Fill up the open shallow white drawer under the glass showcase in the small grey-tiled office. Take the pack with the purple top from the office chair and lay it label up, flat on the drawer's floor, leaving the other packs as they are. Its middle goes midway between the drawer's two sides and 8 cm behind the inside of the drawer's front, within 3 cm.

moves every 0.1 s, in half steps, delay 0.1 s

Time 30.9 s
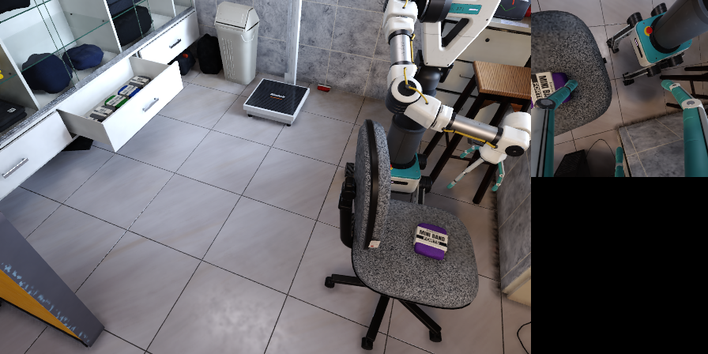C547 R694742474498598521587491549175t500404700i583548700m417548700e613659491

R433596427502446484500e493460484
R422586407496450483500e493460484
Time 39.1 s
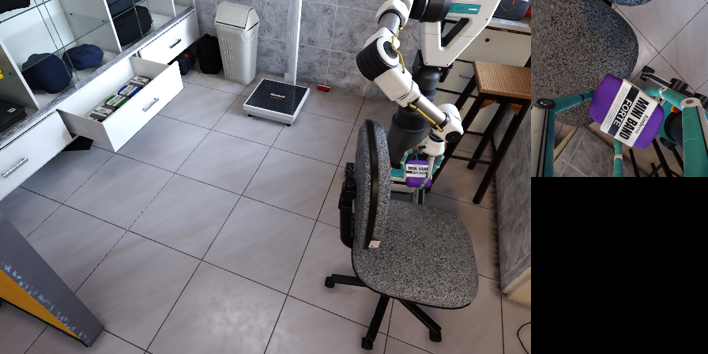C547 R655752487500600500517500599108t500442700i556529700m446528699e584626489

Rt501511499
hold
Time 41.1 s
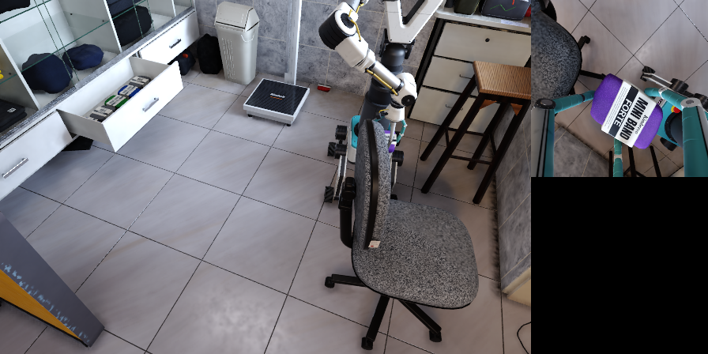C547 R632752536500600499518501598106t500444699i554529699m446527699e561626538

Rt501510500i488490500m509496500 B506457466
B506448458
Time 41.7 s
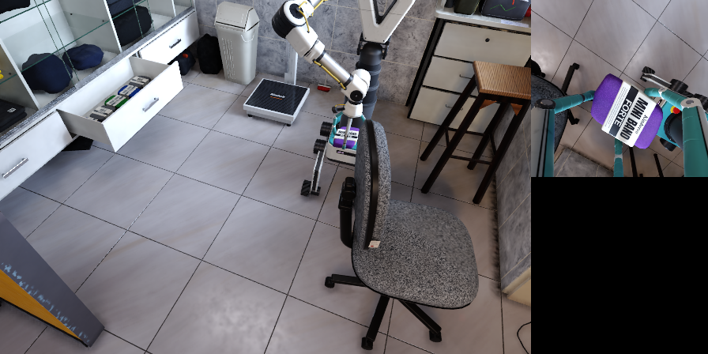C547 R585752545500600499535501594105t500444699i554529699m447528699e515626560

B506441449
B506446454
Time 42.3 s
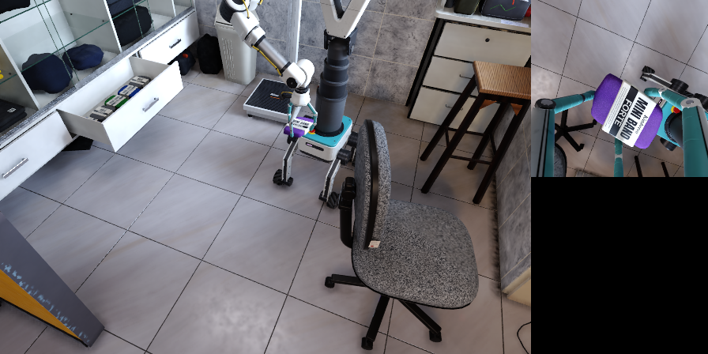C547 R535753564500600499553501585105t500444699i554529699m447528699e471626591

B503494494
B509491489
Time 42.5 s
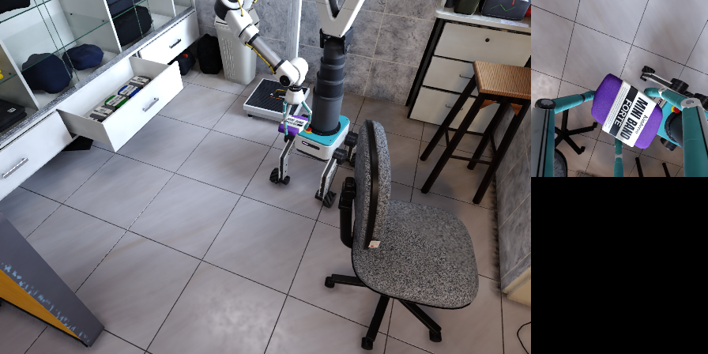C547 R531752566500600499554501584105t500445699i554529699m447528699e468626594

Rt501510500m507494500 B518482478
B525472468
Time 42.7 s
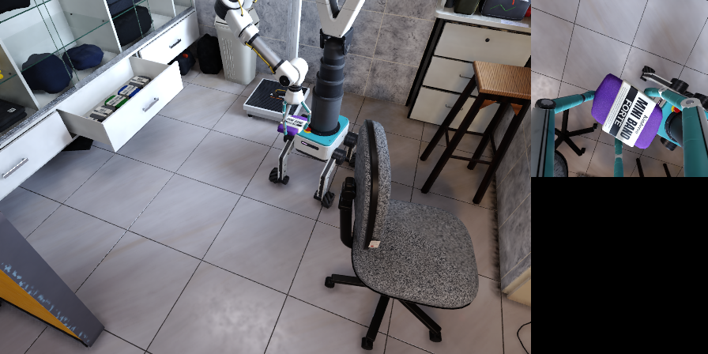C547 R530752565499600500555501583105t500445699i554529699m447528699e465626595

B531464459
B537458452
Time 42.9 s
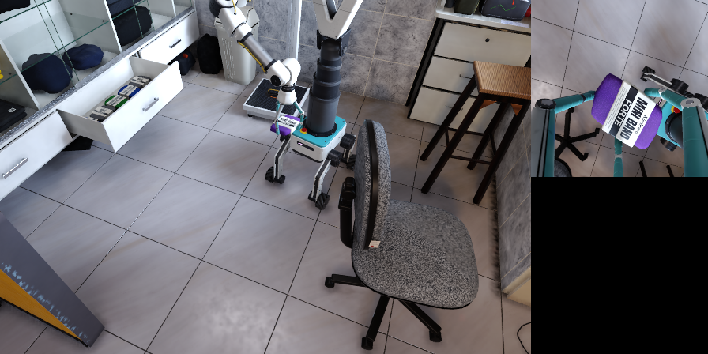C547 R519752566499600500559501581105t500445699i554528699m447527699e455626600

B541454446
B543452443
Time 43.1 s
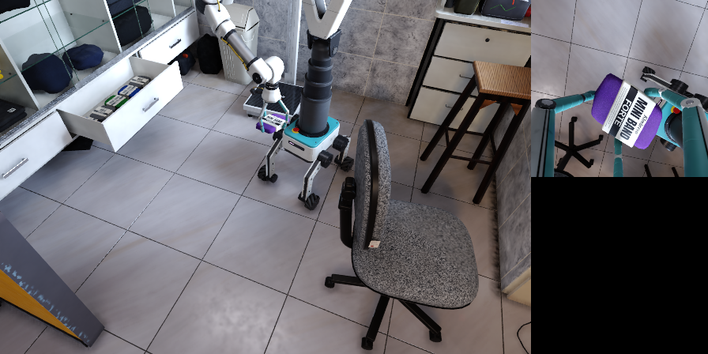C547 R501752570499600500565501576105t500445699i554528699m447527699e440626609

B543452442
B542453443
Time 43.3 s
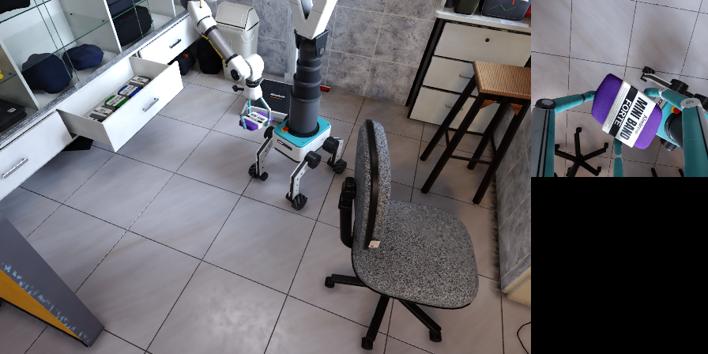C547 R481753576499600500571501570105t500445699i554528699m447527699e424626619

B540456446
B537460451
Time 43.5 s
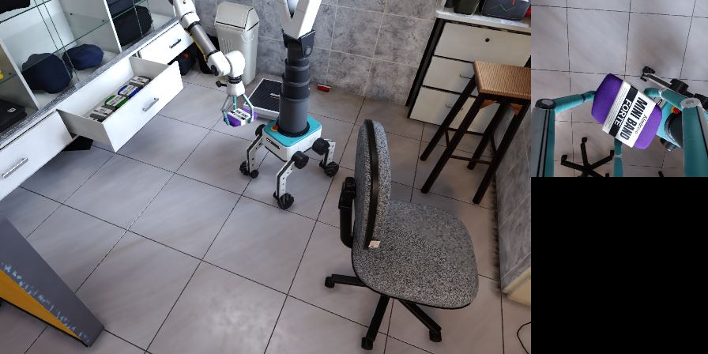C547 R462752583500600500577501564105t500445699i554528699m447527699e409626631

B531465458
Rt501509500m508496501 B525472467
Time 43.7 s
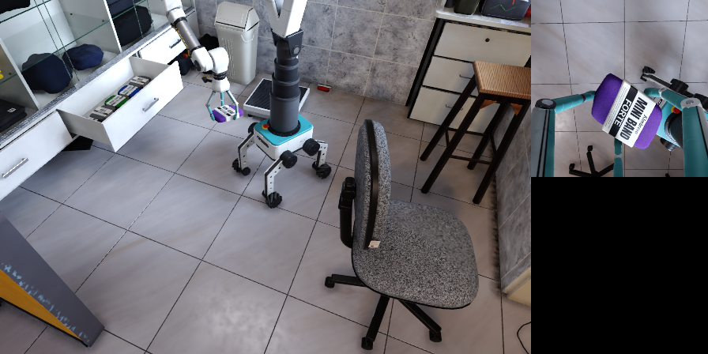C547 R445753591500600499582501558104t500445699i554528699m447527699e396626642

B518481477
B510490487
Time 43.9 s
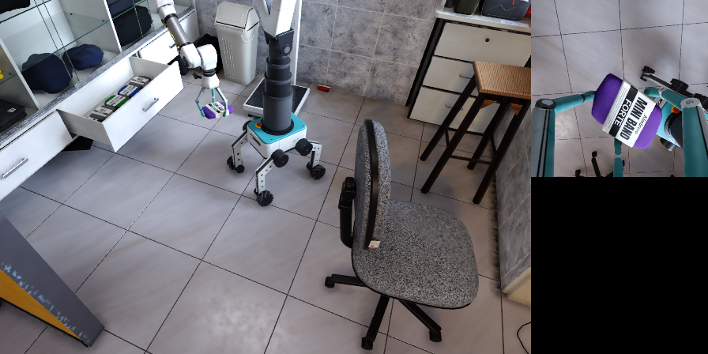C547 R434753597500600499584501554104t500445699i554528699m447527700e388626650

B505496493
B510497490
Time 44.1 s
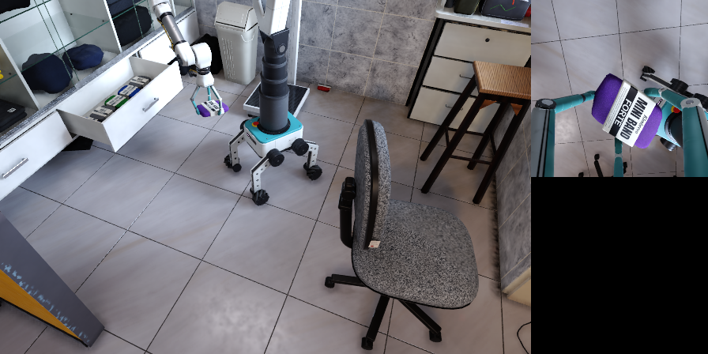C547 R430753599500600499586500552104t500445699i554528699m447528700e385626653

B521494481
B532489470
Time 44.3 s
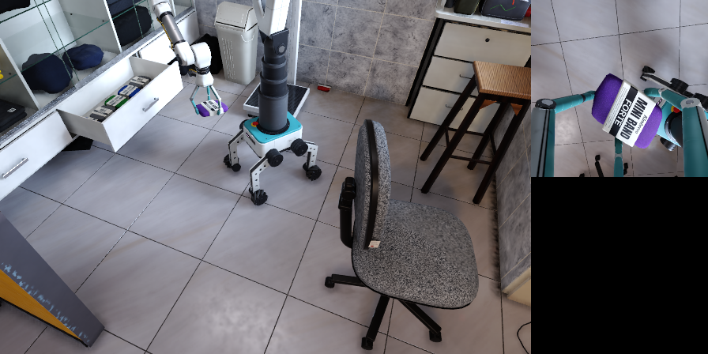C547 R428752599499600500586501551104t500445699i554528699m448528700e384626654

B541484461
B550480453
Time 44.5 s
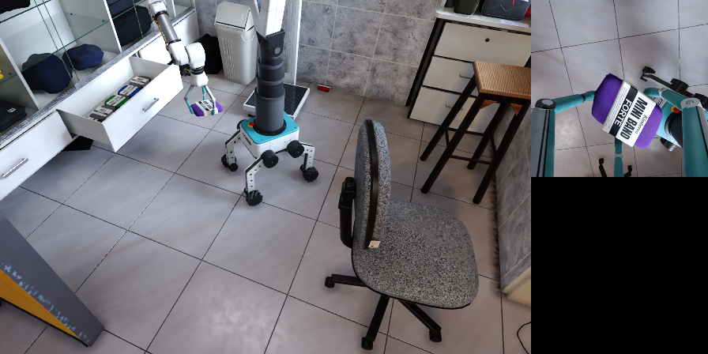C547 R420752601499600500588501547104t500445699i554528699m448528700e378626658

B556478447
B560478443
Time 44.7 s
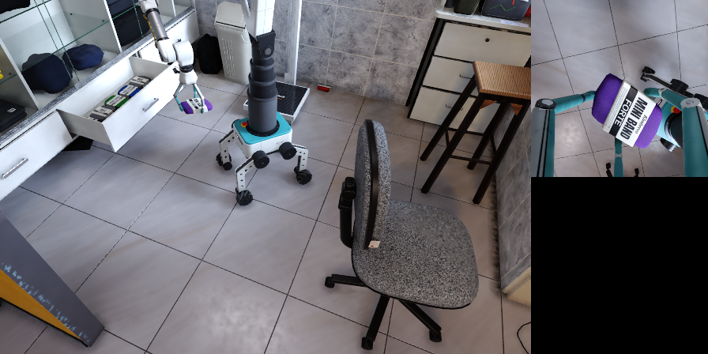C547 R406752606499600500591501540104t500445699i554528699m448528700e368626666

B562478441
B561478441
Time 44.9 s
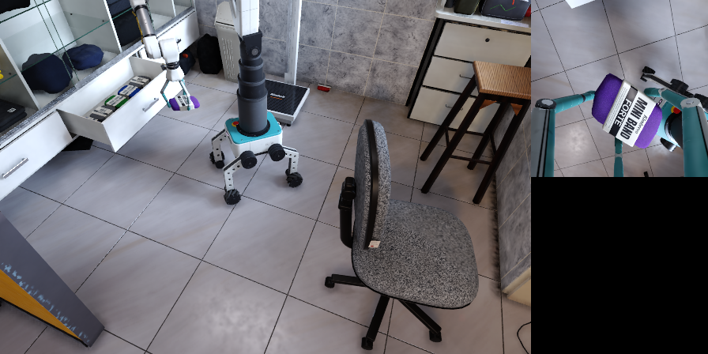C547 R389753613499600500595501533104t500445699i554528699m448528700e356626676

B558478444
B554480448
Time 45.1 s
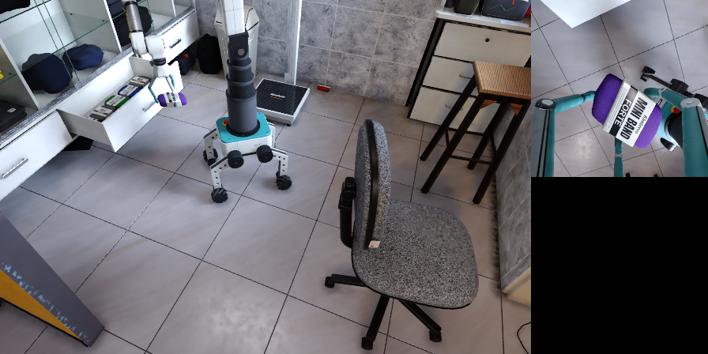C547 R373753621499600500597501524104t500445699i554528699m448528700e346626687

B548483454
B540486462
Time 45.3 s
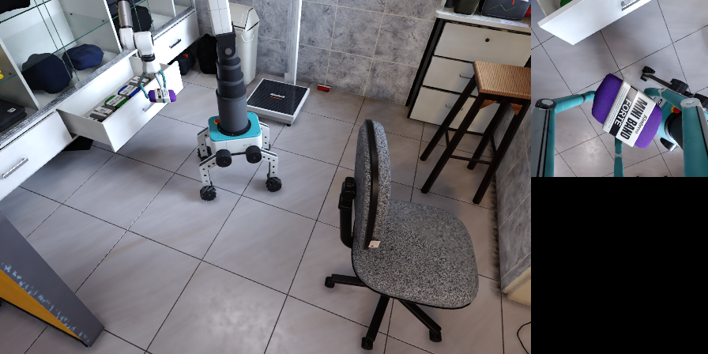C547 R359752630499600500599501516104t500445699i554528699m448528700e337626698

B530490472
B519494482
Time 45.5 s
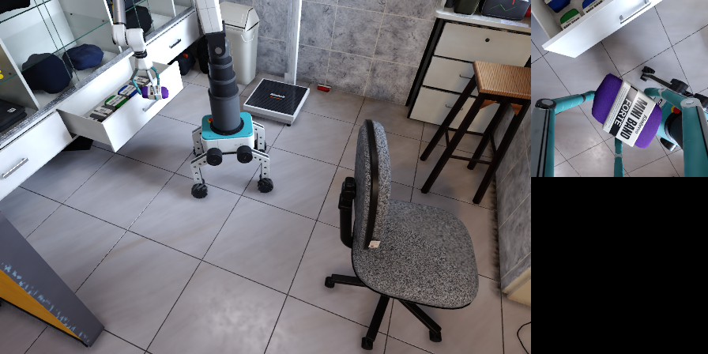C547 R348753638500600500599500510104t500445699i554528699m448528700e331626706

B508497492
B507500493
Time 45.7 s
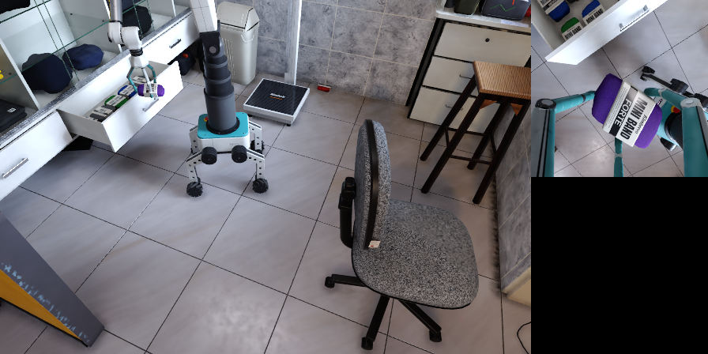C547 R344753641500600500600500507104t500445699i554528699m448528700e328626710

B515502485
B528503474
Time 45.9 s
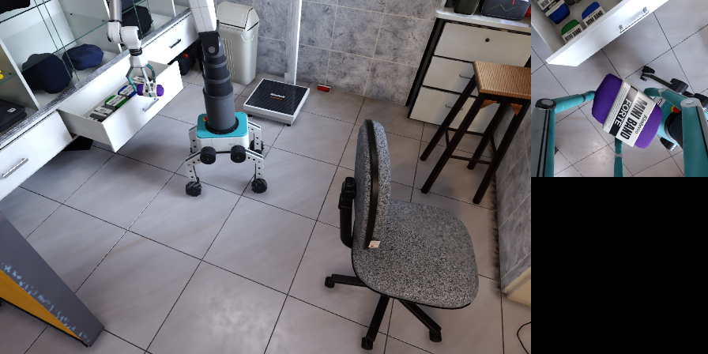C547 R343752642499600500600501506104t500445699i554528699m448528700e328626711

B539503463
B548503454
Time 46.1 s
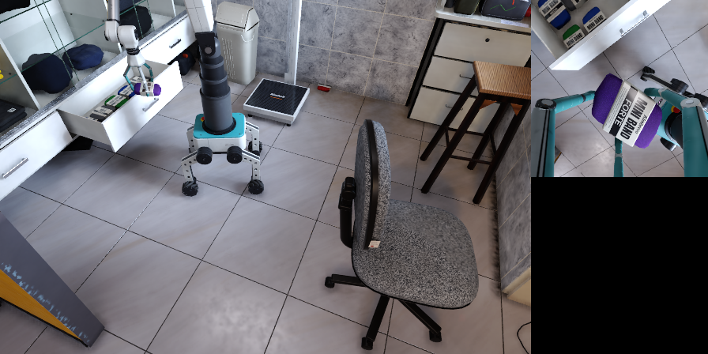C547 R337752644499600500600501503104t500445699i554528699m448528700e325626714

Rt501510500i488490500 B556503447
Rt501510500m506495499 B562503442
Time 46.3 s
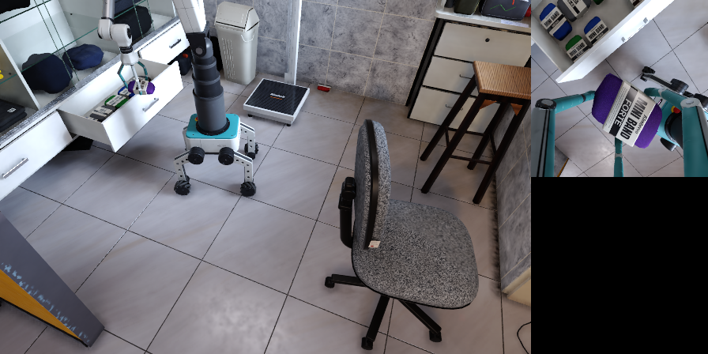C547 R327752650499600500600501496104t500445699i554528699m448528700e320626720

B565503438
B566504437
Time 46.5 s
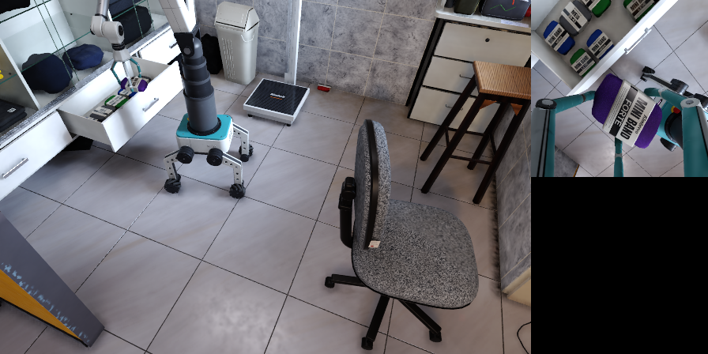C547 R315752658499600500599501487104t500445699i554528699m448528700e314626729

B565504438
B561503442
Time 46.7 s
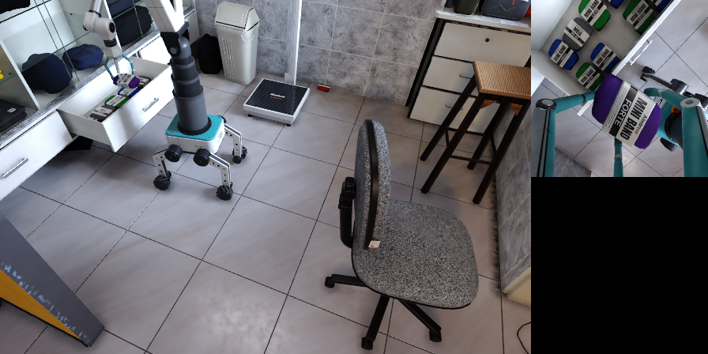C547 R302752667499600500598501478104t500445699i554528699m447527699e308626738

B555503448
B547503455
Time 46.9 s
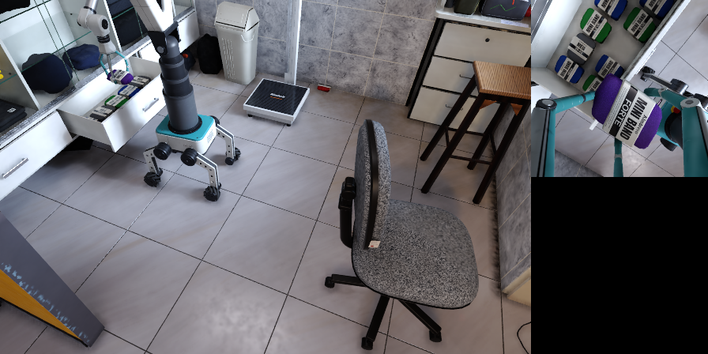C547 R291753677499600500595501469104t500445699i554528699m447527699e304626748

B537503464
B526502474
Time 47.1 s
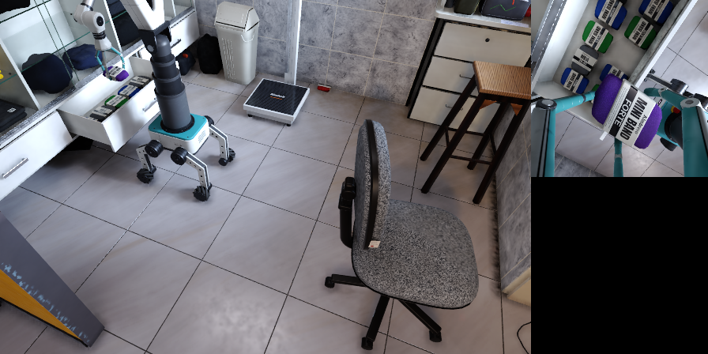C547 R284753686500600500593501463104t500445699i554528699m447527699e301626755

B515501486
hold
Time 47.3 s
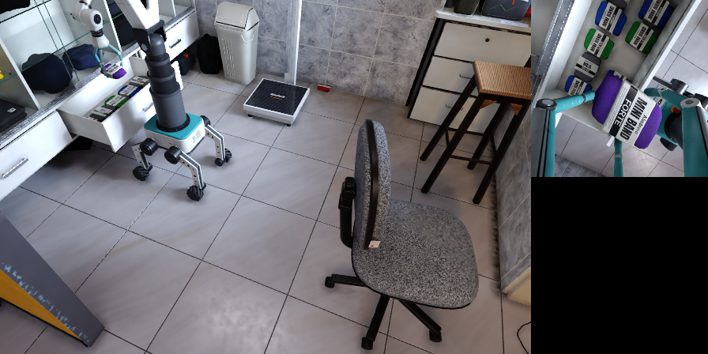C547 R279753692500600500591500459104t500445699i554528699m447527699e299626760

hold
hold
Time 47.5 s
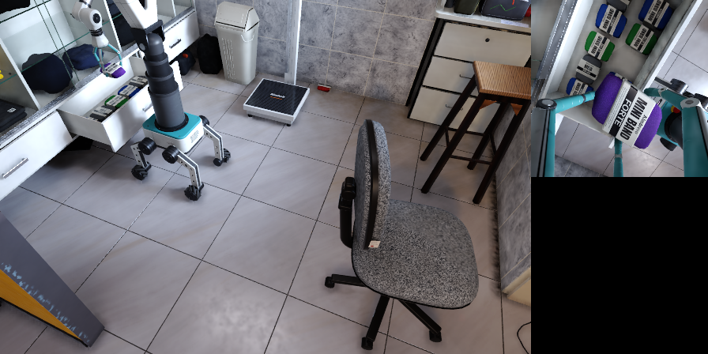C547 R278752693499600500591501458104t500445699i554528699m447527699e299626761

hold
Rt501509500m508496500
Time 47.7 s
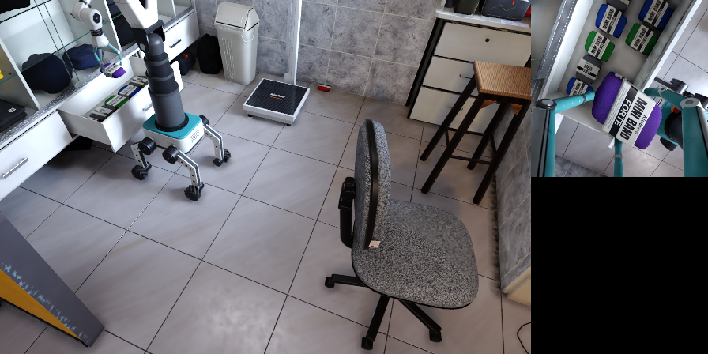C547 R279752693499600500591501458104t500445699i554528699m447527699e299626761

hold
hold
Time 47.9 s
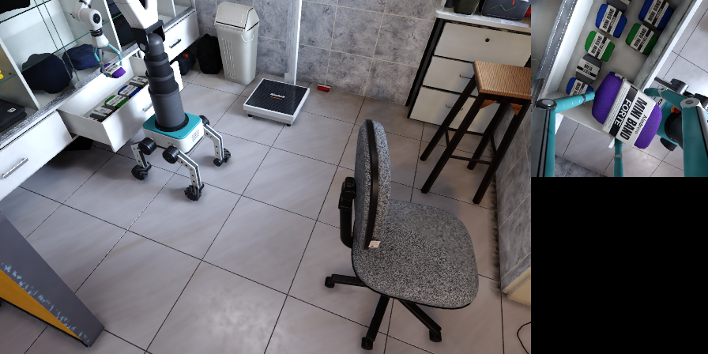C547 R279752693499600500591501458104t500445699i554528699m447528699e299626761

R502512515
R502530534e529532528
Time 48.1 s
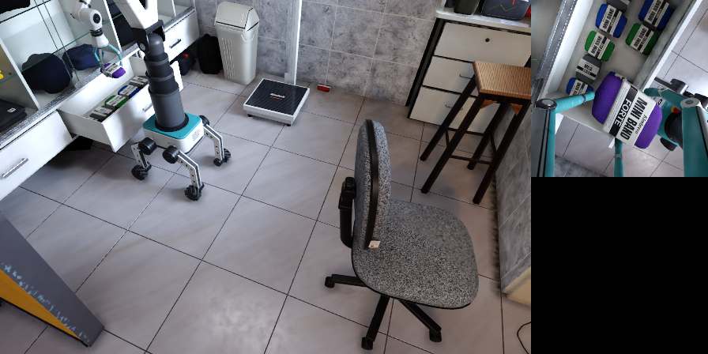C547 R279752693499600500591501458104t500445699i554528699m448528699e299626761

R505554560500498500500e550552547
R507574580e561562552
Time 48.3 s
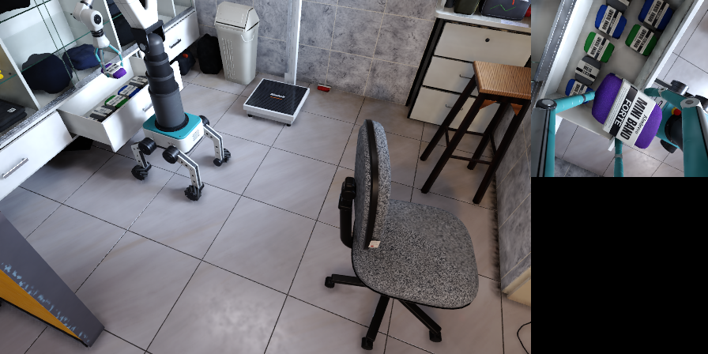C547 R279755696499600500591501458104t500445699i554528699m448528699e300627762

R508588597e575572556
R509596605500498500500e575570550
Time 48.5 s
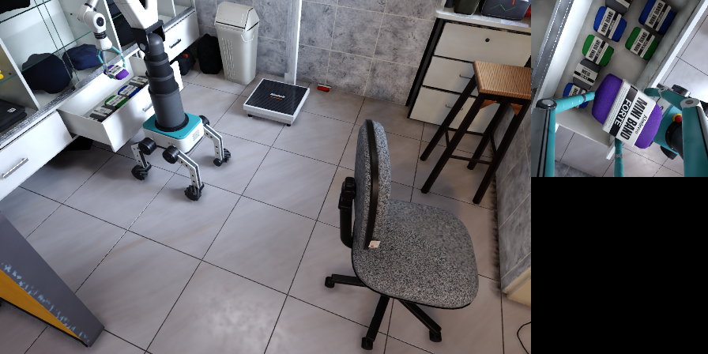C547 R279761702500600500591500459104t500445699i554528699m448528699e304632766

R509602605
R509608599
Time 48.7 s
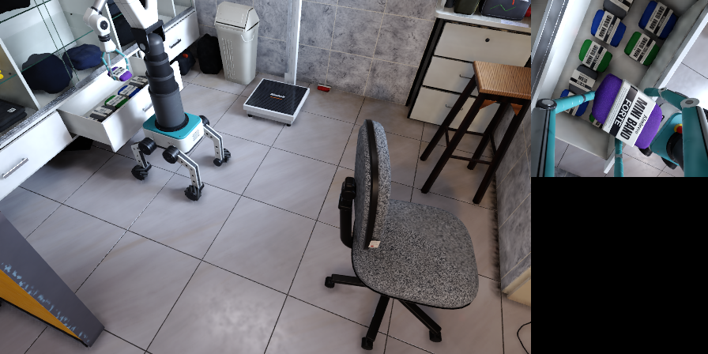C547 R280769710500600500591500459104t500445699i554528699m448528699e310638770

R507620580e553584510
R508632557502498501500e543596490
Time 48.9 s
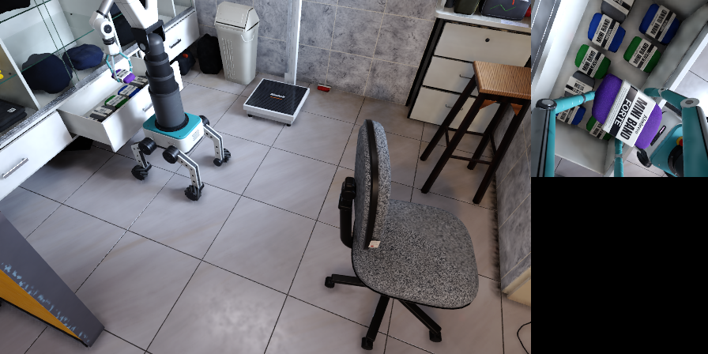C547 R280778718500600500591500460104t500445699i554528699m448528699e315643773

R509640532e526604468
R508646515e513604450
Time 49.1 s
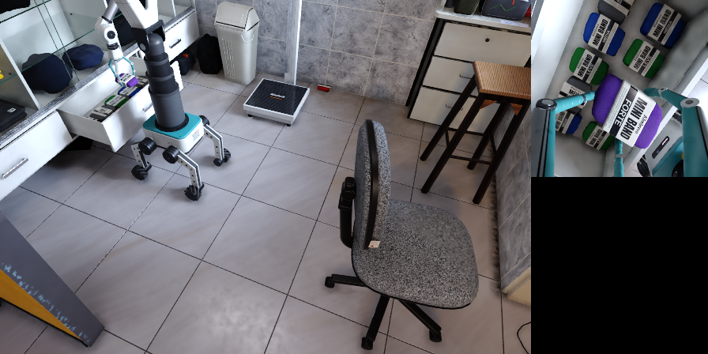C547 R281788723500600500592499460104t500445699i554528699m448528699e318650772

R507646504e507604437
R506648500e510606426
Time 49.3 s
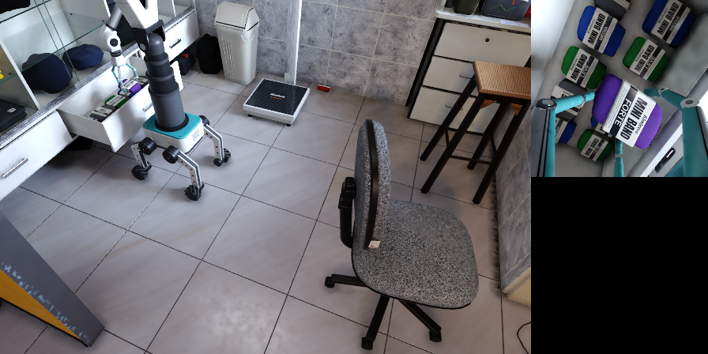C547 R281800724501600500592499460104t500445699i554528699m448528699e319658769

R507646496e515608417
R509644497e522610408
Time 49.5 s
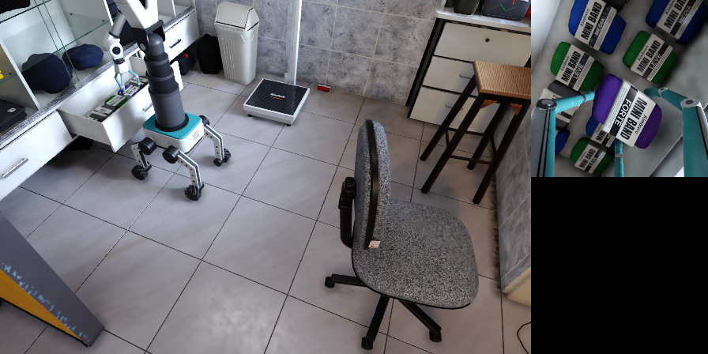C547 R281812724501600500592499460104t500445699i554528699m448528699e320666763

R510628495e526602410
R510608495e526590414
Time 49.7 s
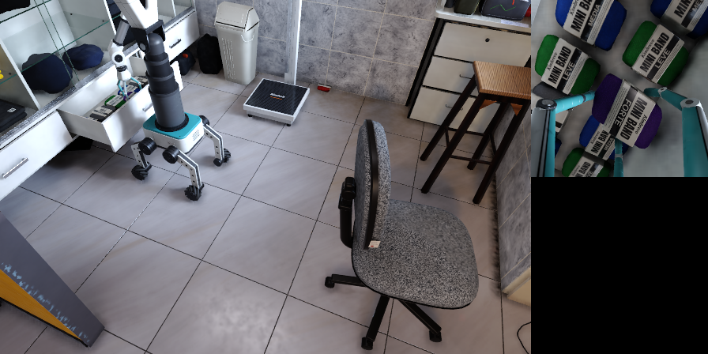C547 R282824723501600500592499460104t500445699i554528699m448528699e321675756

R507580496e524568430
R507556498e519550445
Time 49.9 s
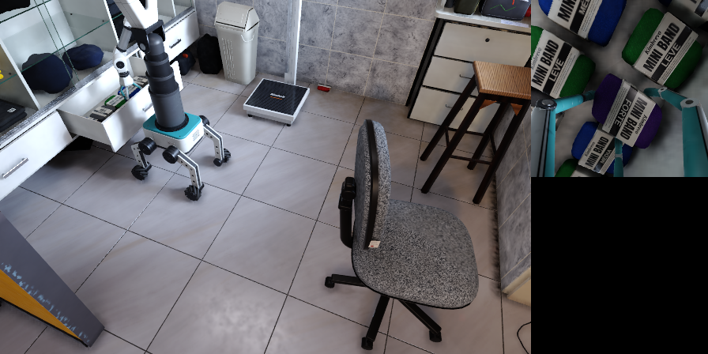C547 R283832723501600500592499460104t500445699i554528699m448528699e323683749

R504540499e515536457
R502530499e513528464
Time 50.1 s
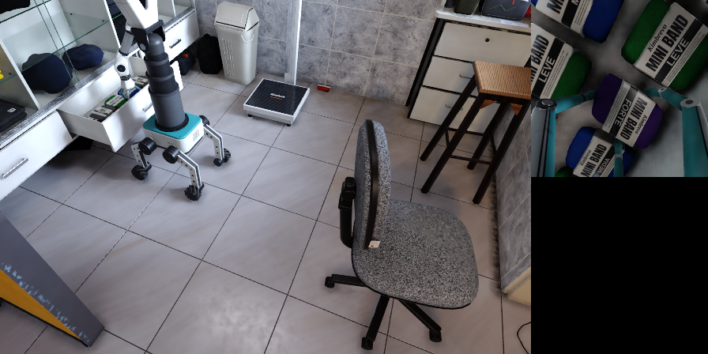C547 R283837723500600500592500460104t500445699i554528699m448528699e325687744

R502518499e508520475
Rt501510499m506495500e504512487
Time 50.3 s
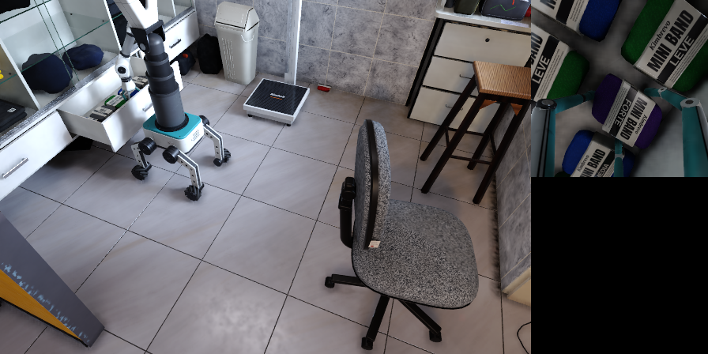C547 R283839723500600500592500460104t500445699i554528699m448528699e325689741

hold
hold
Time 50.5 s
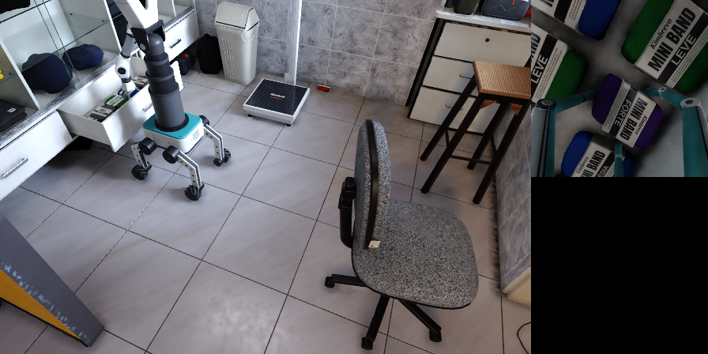C547 R283840723500600500592500460104t500445699i554528699m447528699e326690740

Rt501508500m507495500
hold
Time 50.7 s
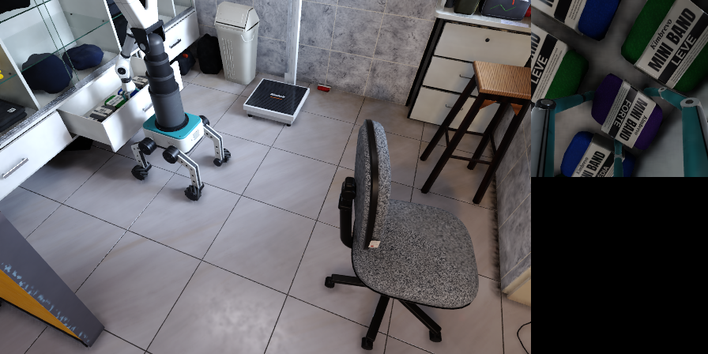C547 R283840723500600501592500460104t500445699i554528699m447527699e326690740

Rt501506500i490493500m506496500
R503500497t500503500i497498500m502499500
R505500497t500500499i501501500m499500500
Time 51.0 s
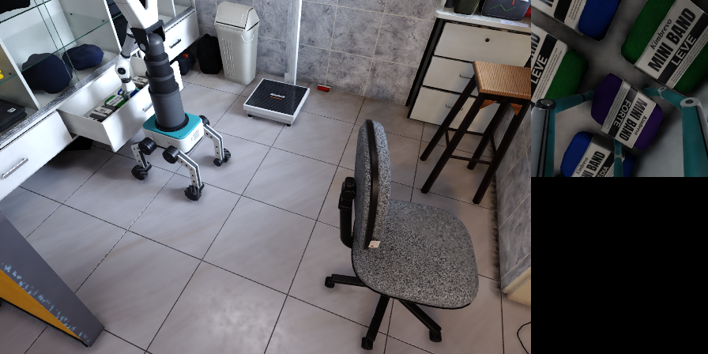C547 R283840723501600501592500460104t500445699i554527699m447527699e326690740

R507500498t500499500i501501500m499501500
R507498498t500499500i501501500m499501500
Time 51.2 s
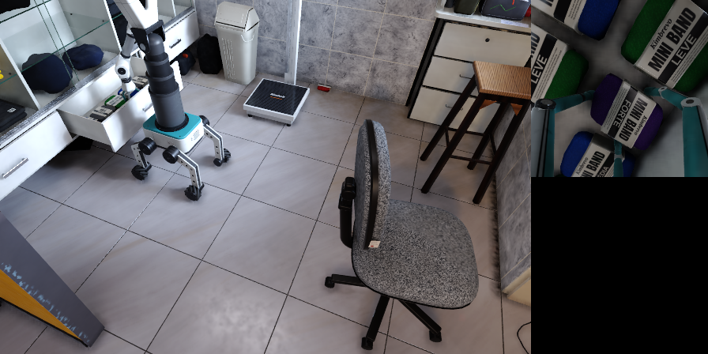C547 R283840723500600501592500460107t500444699i555528699m446528699e326691740

Rt500498500i501501500m498501500
R502496499t500494500i504503500m496503500
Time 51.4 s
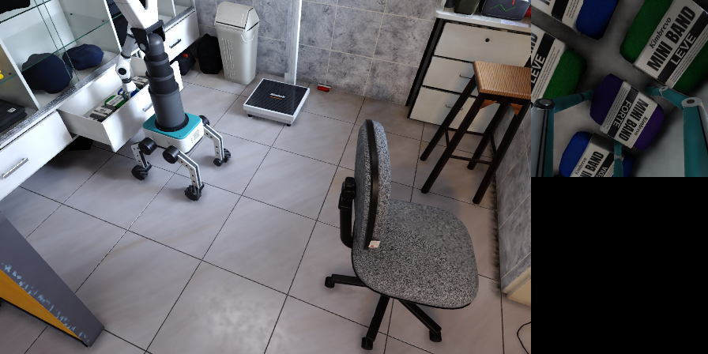C547 R284840723500600500592500460109t500442699i556529699m445528699e326691740

R502496499t500485500i508507500m492507500
Rt500486500i509508500m492508500
